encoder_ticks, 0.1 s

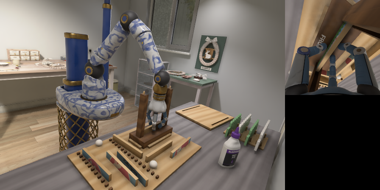R joints -24 31 -12 113 11 37 5, 468 109 873, 0 1 -100, 100 1 0, 35, tips 0 -26 146, 21 13 146, -21 13 146. Torso joints 530. Base. Camera 908 -501 1277, -64 71 -31, 71 69 11
1770,2397,1911,3338,2175,2470,2102,35,0,-26,146,21,13,146,-21,13,146,530,0,0,2048

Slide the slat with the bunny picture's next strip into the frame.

1763,2368,1904,3332,2164,2504,2111,35,0,-25,146,22,13,146,-22,13,146,530,0,0,2048
